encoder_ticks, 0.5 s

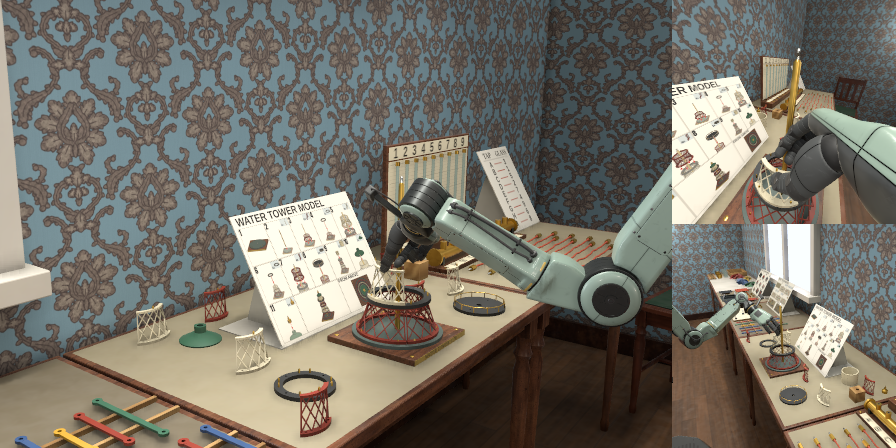R joints -21 22 97 -52 -95 98, 704 42 949, 54 -9 -84, 8 -98 15, 23, tips 19 35 148, 31 77 150, 8 77 150, -13 48 80. Torso joints 627. Base. Camera -58 1251 1348, 59 -78 -22, -80 -60 1
1811,2301,3149,1452,966,3160,23,19,35,148,31,77,150,8,77,150,-13,48,80,627,0,0,2048

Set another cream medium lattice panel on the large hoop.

1785,2268,3208,1378,911,3180,23,20,35,148,31,77,150,8,77,150,-13,48,80,627,0,0,2048
